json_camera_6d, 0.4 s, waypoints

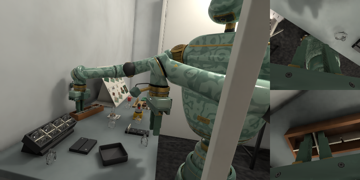R -307 118 832, -8 97 21, 46 -15 88, 14. L 67 133 510, -7 98 21, -18 -22 96, 30. Base. Camera 343, 8 -97 -21
{"right": {"position": [-0.307, 0.118, 0.832], "rotation": [-0.886, -0.166, 0.434, 0.458, -0.154, 0.876], "gripper": 0.014}, "left": {"position": [0.067, 0.133, 0.510], "rotation": [-0.981, -0.033, -0.191, -0.180, -0.219, 0.959], "gripper": 0.030}, "base": [0.000, 0.000, 0.000]}

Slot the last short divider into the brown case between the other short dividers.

{"right": {"position": [-0.306, 0.102, 0.829], "rotation": [-0.886, -0.168, 0.433, 0.457, -0.154, 0.876], "gripper": 0.014}, "left": {"position": [0.066, 0.133, 0.509], "rotation": [-0.981, -0.033, -0.191, -0.180, -0.219, 0.959], "gripper": 0.030}, "base": [0.000, 0.000, 0.000]}
